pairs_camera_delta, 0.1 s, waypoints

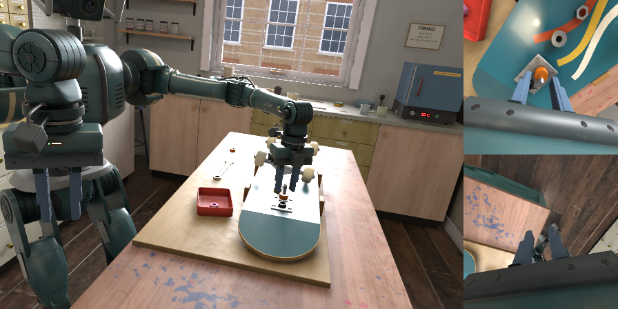R -238 78 483, -10 94 33, -92 3 -38, 26. L 148 89 955, -11 94 33, 95 -1 32, 33. Base. Camera 492, 10 -94 -32

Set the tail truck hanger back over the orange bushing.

R: position x=+1 y=+0 z=+0 rotation rx=+0.2 ry=-0.2 rz=-0.4 | L: position x=+14 y=-50 z=+25 rotation rx=+1.3 ry=-14.6 rz=+0.6 grip=+1 | base forward=+0 left=+0 turn_left=+0.0
